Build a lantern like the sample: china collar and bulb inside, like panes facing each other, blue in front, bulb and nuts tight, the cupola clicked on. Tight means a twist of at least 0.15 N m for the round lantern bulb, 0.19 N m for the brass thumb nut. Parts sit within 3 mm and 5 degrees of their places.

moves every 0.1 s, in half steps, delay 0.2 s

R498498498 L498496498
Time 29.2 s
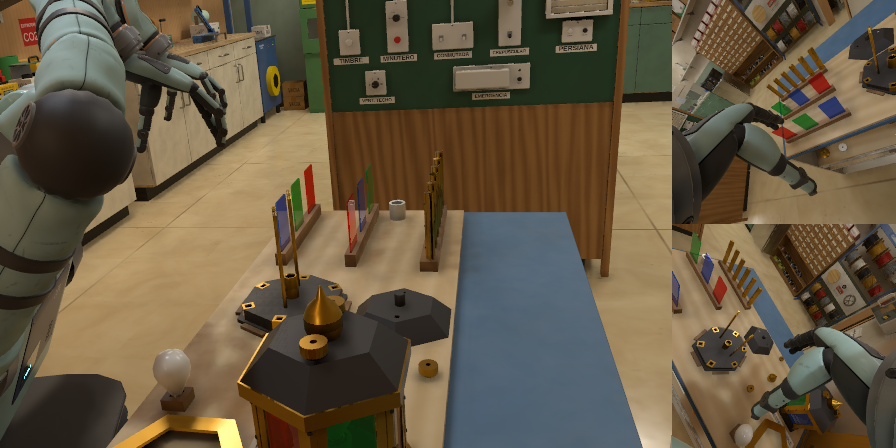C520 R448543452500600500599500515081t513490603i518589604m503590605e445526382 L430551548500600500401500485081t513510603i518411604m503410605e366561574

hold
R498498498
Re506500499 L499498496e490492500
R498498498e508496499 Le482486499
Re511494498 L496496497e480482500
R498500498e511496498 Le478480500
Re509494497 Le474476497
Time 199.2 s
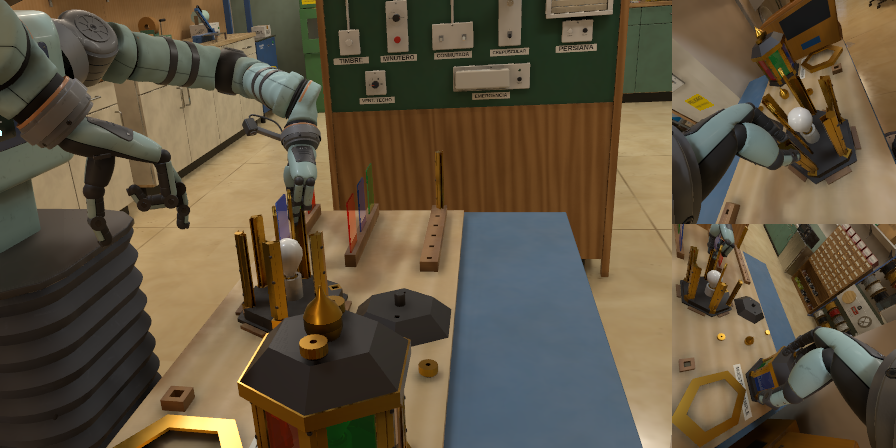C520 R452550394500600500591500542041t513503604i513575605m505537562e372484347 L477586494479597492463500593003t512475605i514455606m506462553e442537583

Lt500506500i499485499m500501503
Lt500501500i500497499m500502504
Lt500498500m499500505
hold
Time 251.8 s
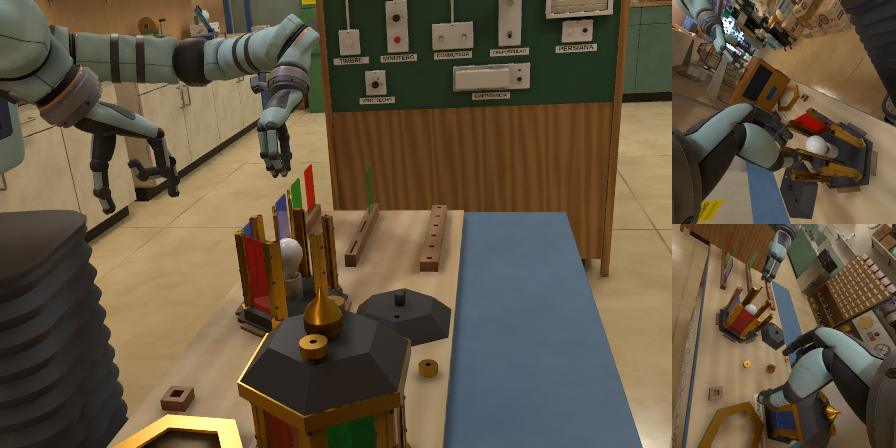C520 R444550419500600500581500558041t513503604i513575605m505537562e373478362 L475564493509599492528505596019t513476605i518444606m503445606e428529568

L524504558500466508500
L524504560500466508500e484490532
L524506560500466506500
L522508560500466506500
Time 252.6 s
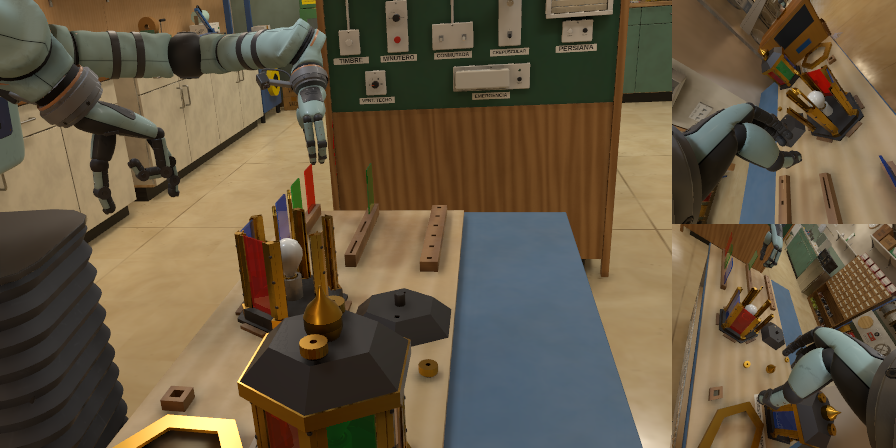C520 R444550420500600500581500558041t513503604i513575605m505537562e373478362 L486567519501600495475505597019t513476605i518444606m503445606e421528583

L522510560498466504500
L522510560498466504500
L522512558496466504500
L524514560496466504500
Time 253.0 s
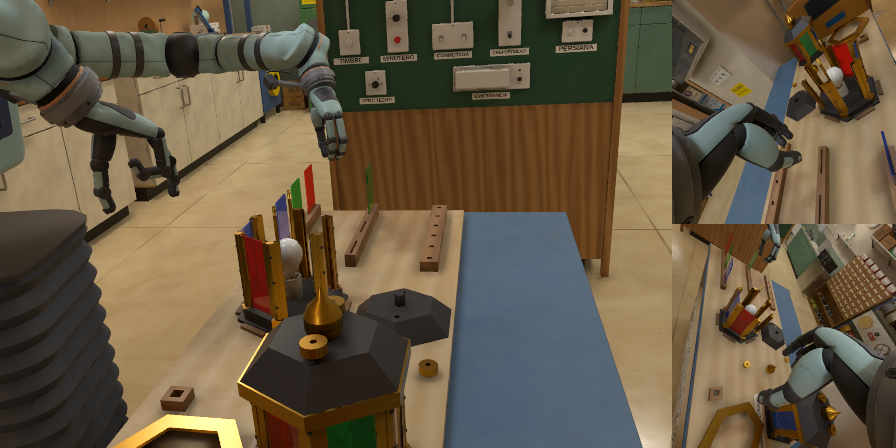C520 R444550420500600500581500558041t513503604i513575605m505537562e373478362 L492570532498600493450505587019t513476605i518444606m503445606e417528588

L522514558496466504500
L522514560496464504500
L522514560496464504500
L522516558496466504500
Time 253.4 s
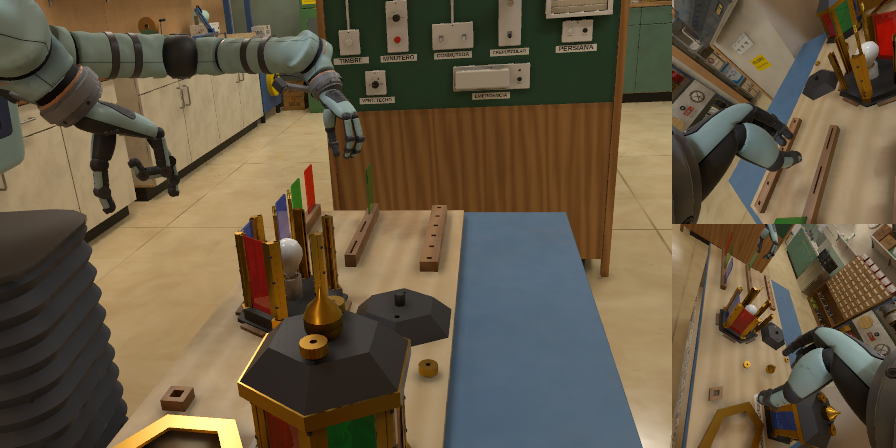C520 R444550420500600500581500558041t513503604i513575605m505537562e373478362 L497573545497599489429505571019t513476605i518444606m503445606e415528591

L522518558494466502500e498500502
L522518558494466502500
L522520558496466502500
L522524558496466502500
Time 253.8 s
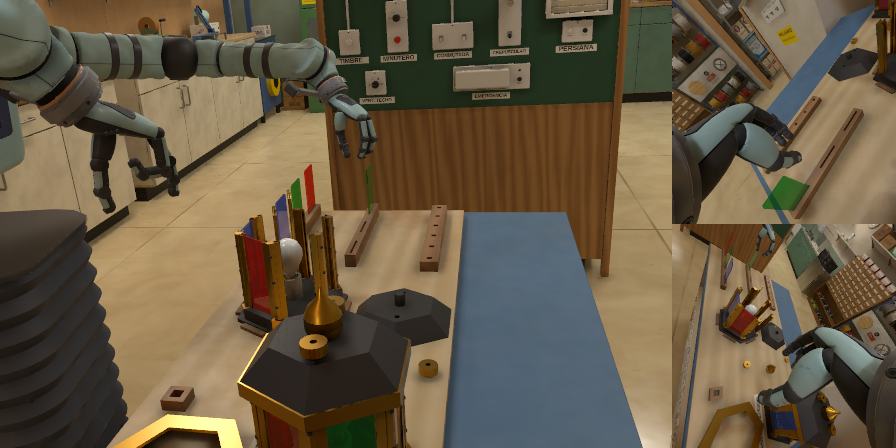C520 R444550420500600500581500558041t513503604i513575605m505537562e373478362 L503578558497599484413505549019t513476605i518444606m503445606e413529593

L518530550496470500500
L512536538496478500500
L506538522498486500500
L502536508
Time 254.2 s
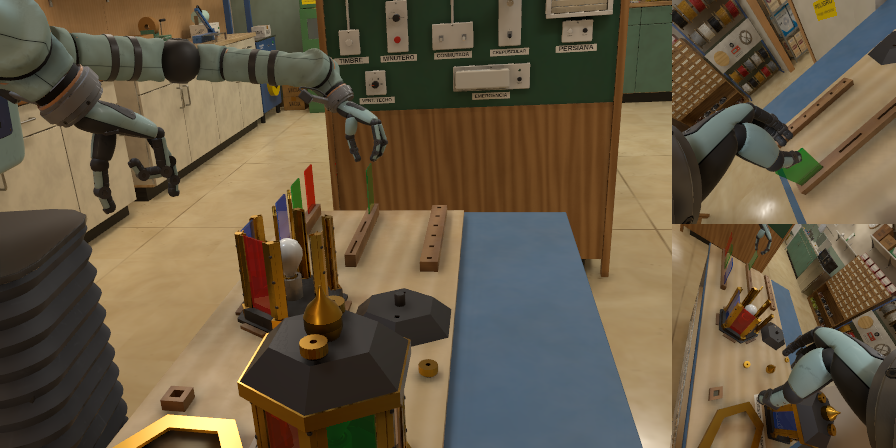C520 R444550420500600500581500558041t513503604i513575605m505537562e373477362 L508584570499598479404505526019t513476605i518444606m503445606e414531592

L498526502
hold
hold
hold
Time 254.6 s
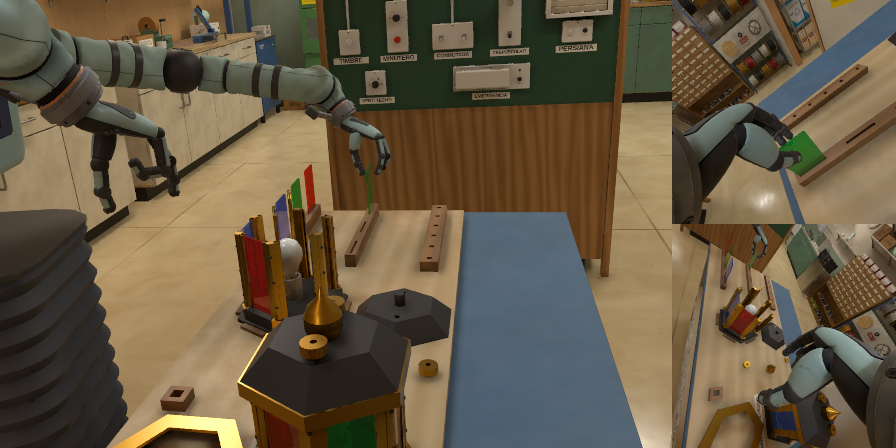C520 R444550420500600500581500558041t513503604i513575605m505537562e373477362 L509592573500598478402505520019t513476605i518444606m503445606e415536589

hold
hold
L498496498
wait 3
Lt500494500i500506500m500506500
hold
Lt500494500i500506500m500507500
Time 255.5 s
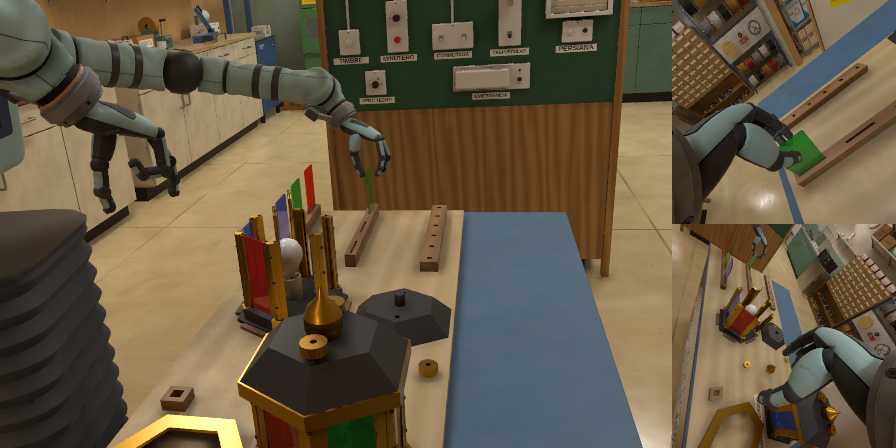C520 R444550420500600500581500558041t513503604i513575605m505537562e373477362 L509592573501598478402505520019t513476605i518444606m503445606e415536589

Lt500494499i500506499m500507499
Lt500495500i500506500m500507500
Lt500495500i500506500m500506499
Lt499500500m500501499
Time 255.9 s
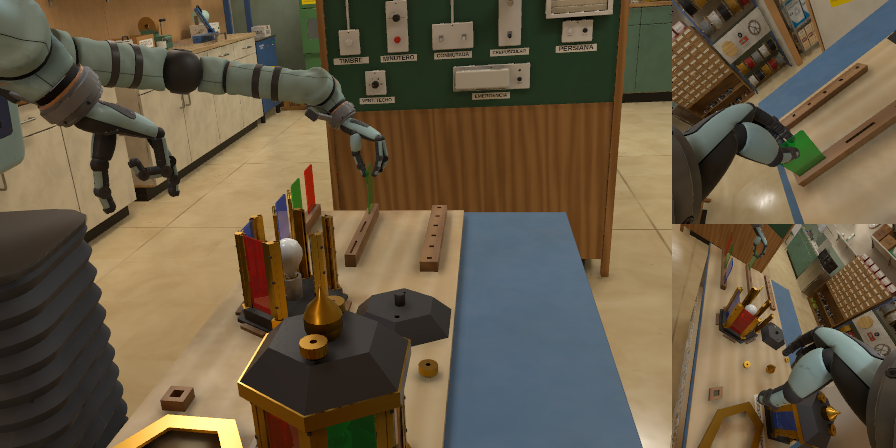C520 R444550420500600500581500558041t513503604i513575605m505537562e373477362 L509592573501598478402505520005t513470605i518452605m503453606e415536589

Lt500495497i499503498m500502498
Lt501489495i499505497m500503498
Lt502485494i499506496m500504498
Lt501487495
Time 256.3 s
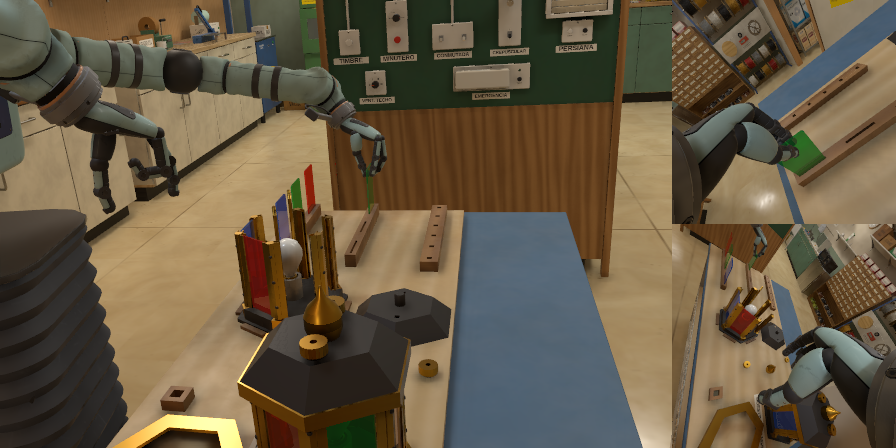C520 R444550420500600500581500558041t513503604i513575605m505537562e373477362 L509592573501598478402505520000t513469605i518456606m503456605e415536589

Lm501505498
hold
hold
L498482498
L498466498
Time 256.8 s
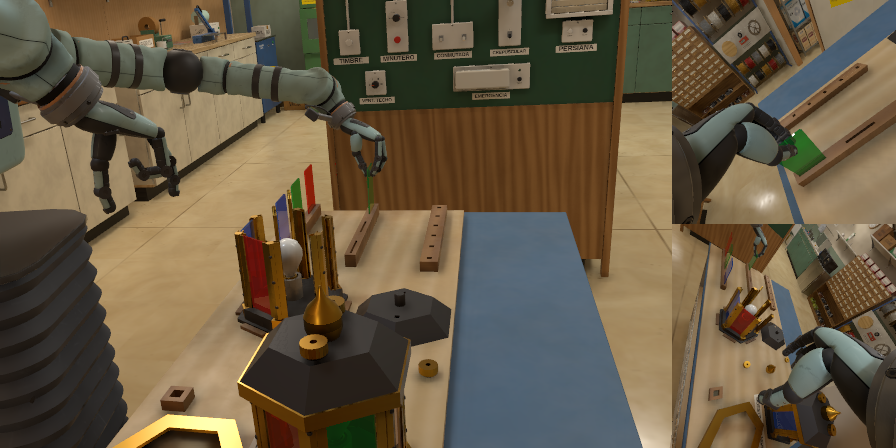C520 R444550420500600500581500558041t513503604i513575605m505537562e373477362 L509592573501598478402505520000t513467604i517455605m504456605e415536589

L496460498
L494458494
L490452476500506500500
L486448456500512500500
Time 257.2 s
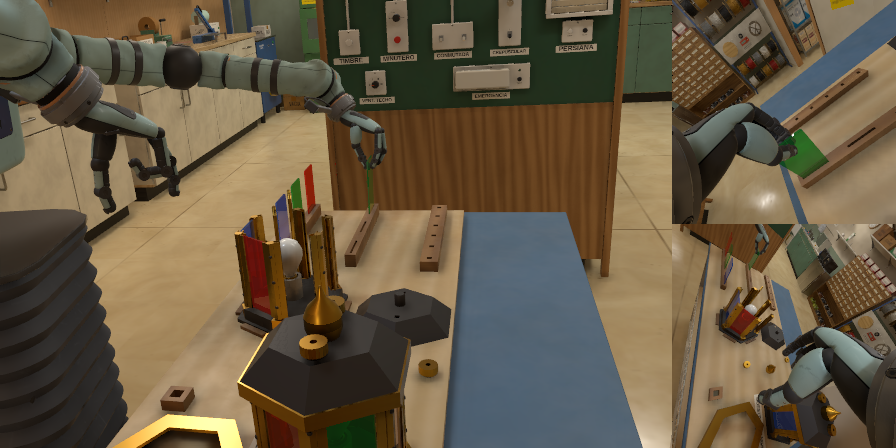C520 R444550420500600500581500558041t513503604i513575605m505537562e373477362 L509587573501598479402505520000t513467604i517455605m504456605e414533591

L482444436500518500500
L478444422500522500500e504470500
L476444416498522500500
L474446414498524502500
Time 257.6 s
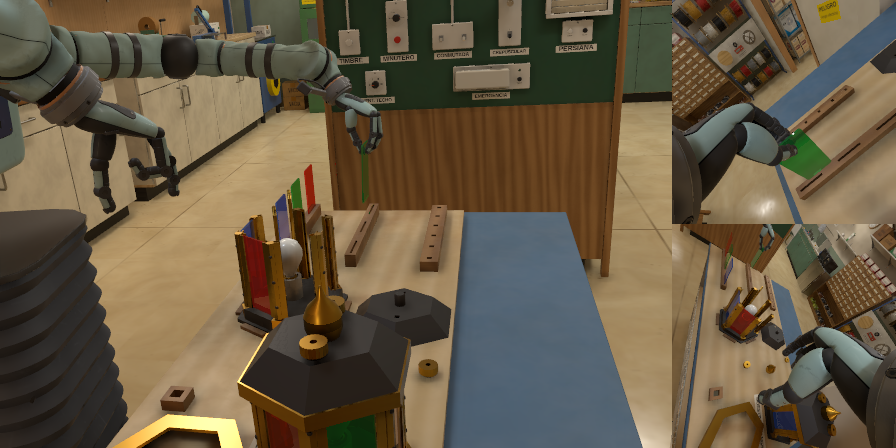C520 R444550420500600500581500558041t513503604i513575605m505537562e373477362 L507577564499598479404505528000t513466604i517455605m504456605e413528593

L474448412500524502500
L474448412500524500500
L474450412498524500500
L474454410498524500500
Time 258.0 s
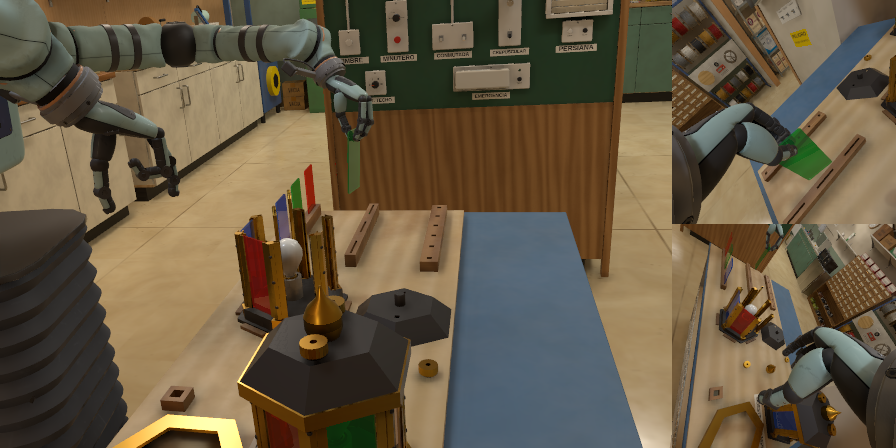C520 R444550420500600500581500558041t513503604i513575605m505537562e373477362 L502565545495598480410505544000t513466604i517455605m504456605e415522592

L474454410500524500500
L474454410500524500500
L474456410498524500500e530480458
L474458410498524500500
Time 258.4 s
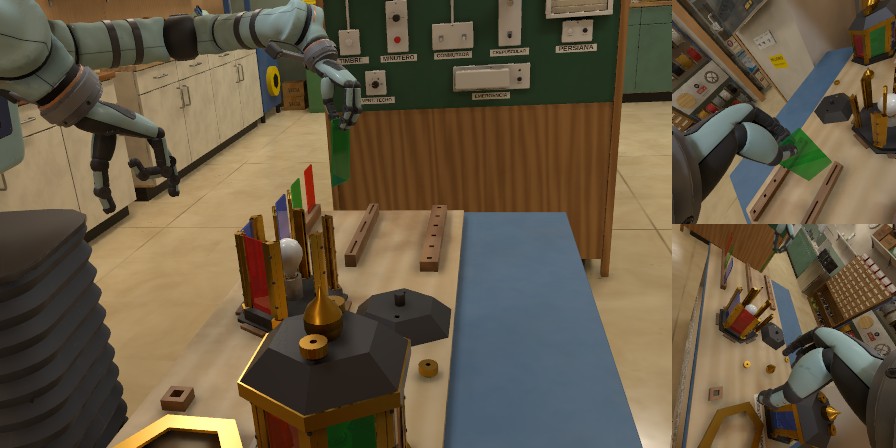C520 R444550420500600500581500558041t513503604i513575605m505537562e373477362 L496556526492598481420505560000t513466604i517455605m504456605e419519587

L474460410500526500500
L474462408500526500500
L474464408500524500500
L472466408498524500500
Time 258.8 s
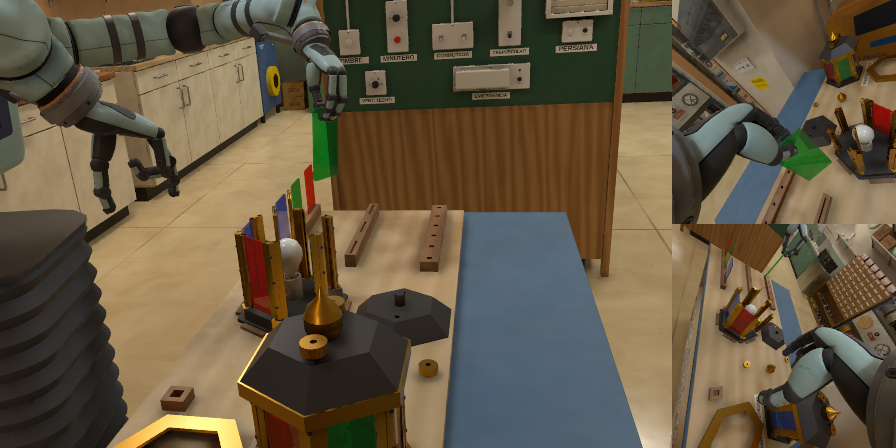C520 R444550420500600500581500558041t513503604i513575605m505537562e373478362 L491547506489598483432505574000t513466604i517455605m504456605e425515578

L472470408498526500500
L472474406500526500500i500506498m500506497
L472484406500524500500
L472498408498524500500
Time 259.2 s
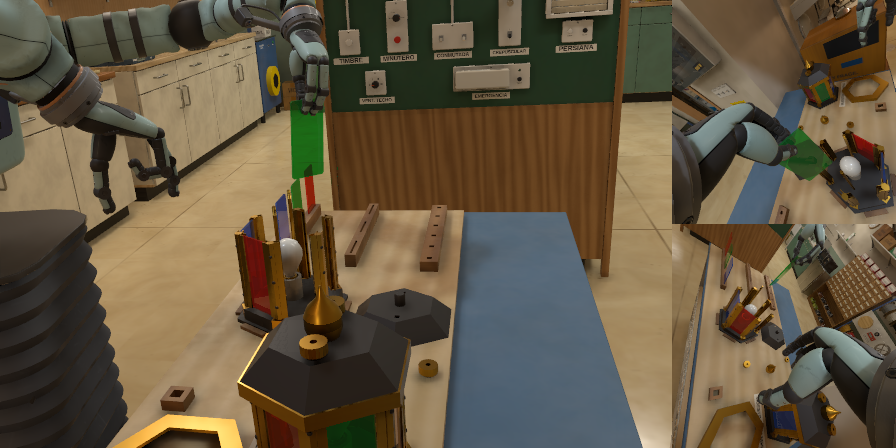C520 R444550419500600500581500558041t513503604i513575605m505537562e373478362 L485540485485598485448505585000t513466604i517455605m504456605e431512564

L478520426498520498500
L484542452500514498500e504520456
L490548478
L494542496
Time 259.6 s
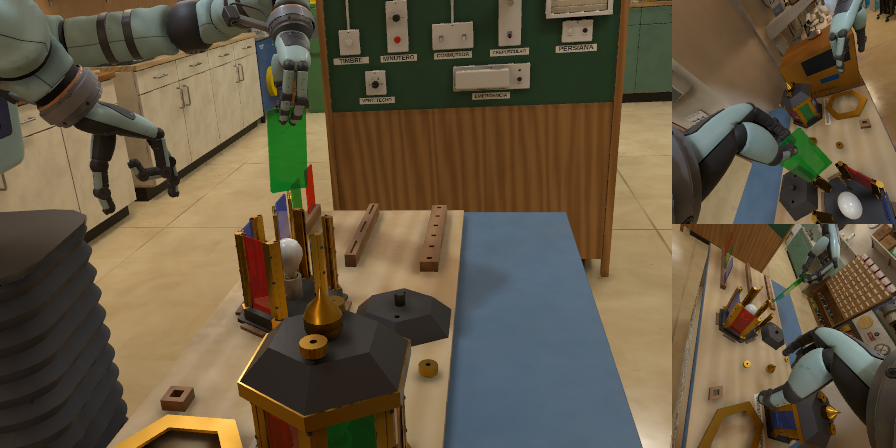C520 R444550419500600500581500558041t513503604i513575605m505537562e373478362 L480541466482598488464505593000t513466604i518455605m504456605e434513547

L496536504498500500500
L498532504
L498518502
hold
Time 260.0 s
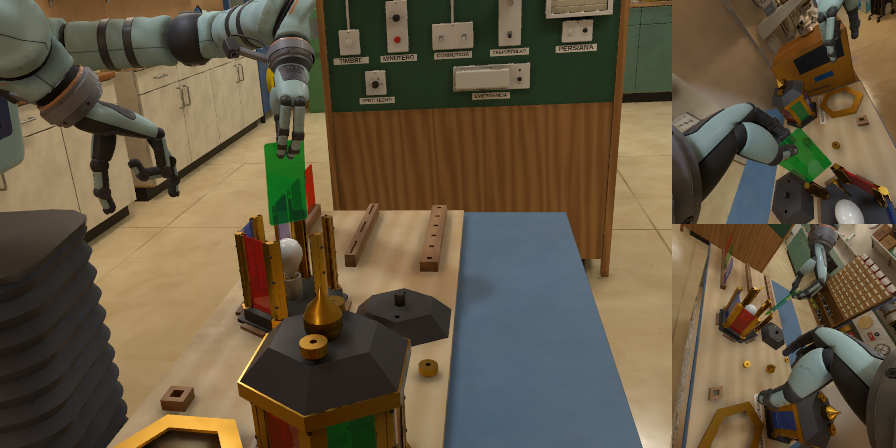C520 R444550419500600500581500558041t513503604i513575605m505537562e373478362 L479551463482598488466505594000t513466604i518455605m504456605e434518545

hold
hold
hold
hold
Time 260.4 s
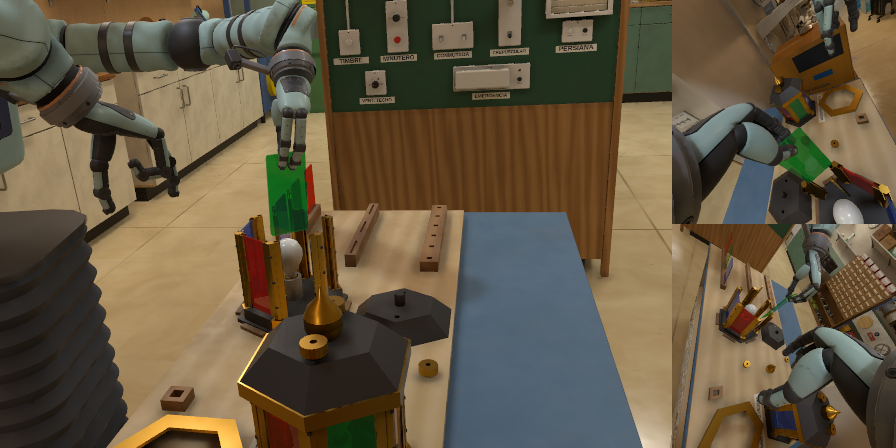C520 R444550419500600500581500558041t513503604i513575605m505537562e373478362 L479554462482598488467505594000t513466604i518455605m504456605e434520545

L498496504
L498496506
hold
hold
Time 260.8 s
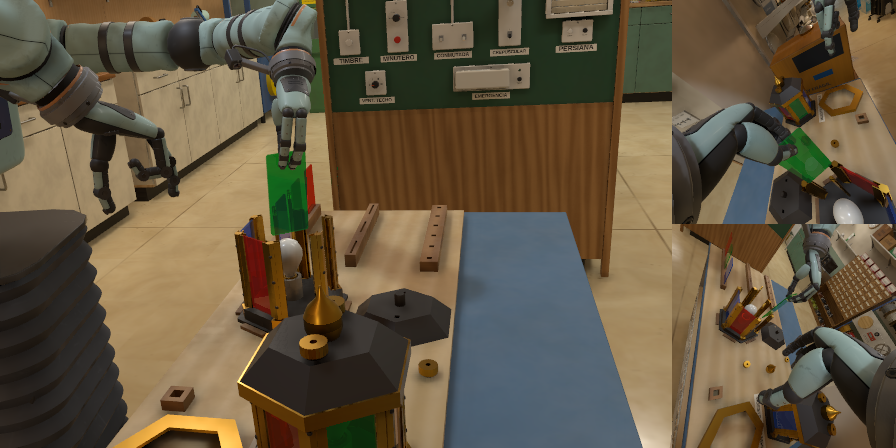C520 R444550419500600500581500558041t513503604i513575605m505537562e373478362 L479554463482598488466505594000t513466604i518455605m504456605e434520545

hold
L498500502500504500500
L500500500500508500500
L500500498500510500500
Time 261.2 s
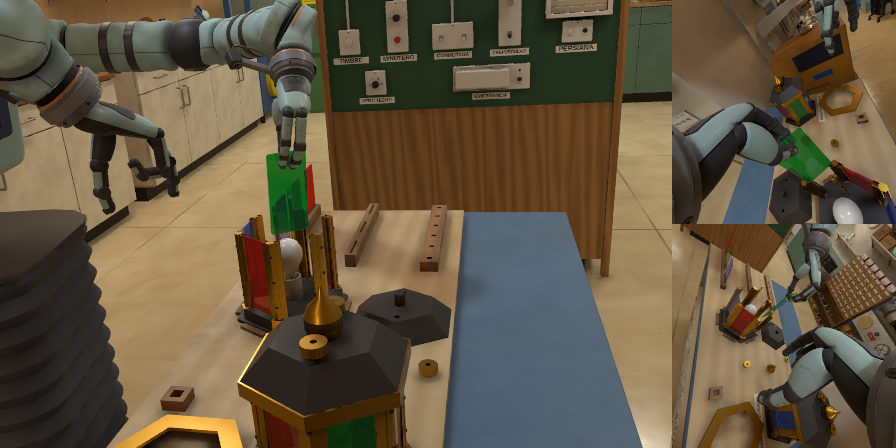C520 R444550419500600500581500558041t513503604i513575605m505537562e373478362 L479554463482598488467505594000t513466604i518455605m504456605e434520546

L500500498500510498500
L500502500500510498500
L500500498500510500500
hold
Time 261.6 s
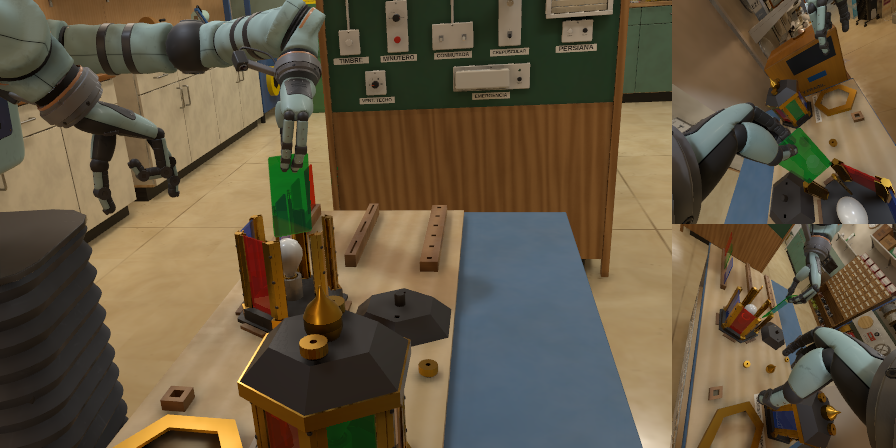C520 R444550419500600500581500558041t513503604i513575605m505537562e373478362 L480555462482598490474505596000t513466604i518455605m504456605e434521543

L496498502
hold
hold
hold
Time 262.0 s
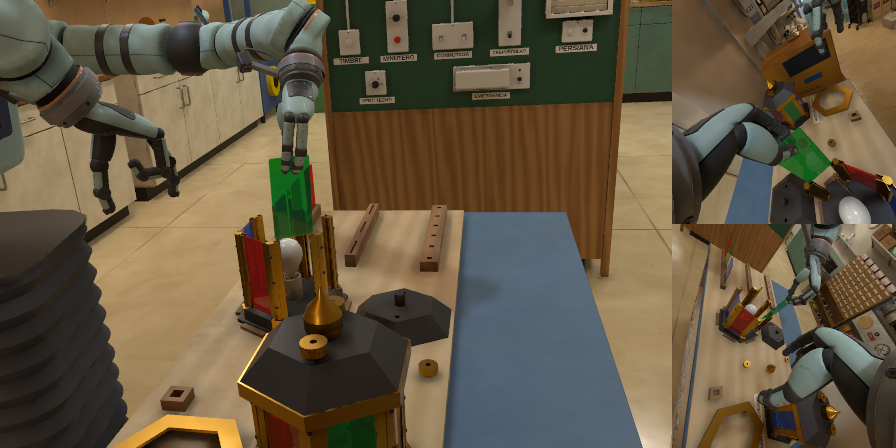C520 R444550419500600500581500558041t513503604i513575605m505537562e373478362 L480555462481598490477505597000t513466604i518455605m504456605e434521540

L498494502
L498494502500502500500
L498500502
L498506502
L498508502
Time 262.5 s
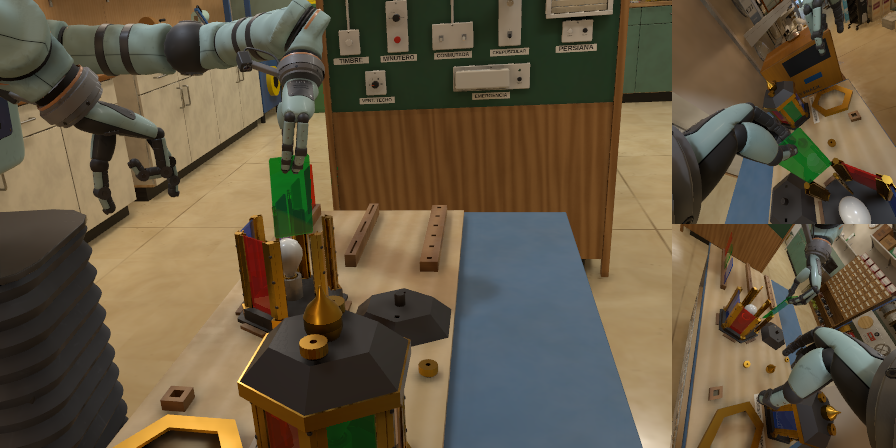C520 R444550419500600500581500558041t513503604i513575605m505537562e373478362 L480555462481598491478505597000t513466604i518455605m504456605e434521540

L496506502
L496506502
L498506504
L498508504
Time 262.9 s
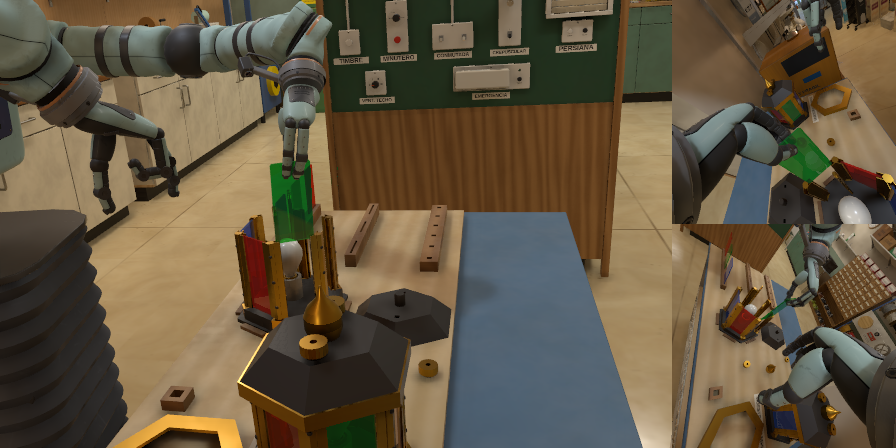C520 R444550419500600500581500558041t513503604i513575605m505537562e373478362 L480557462481598491478505597000t513466604i518455605m504456605e434522539

L496506502
L496502502
hold
hold
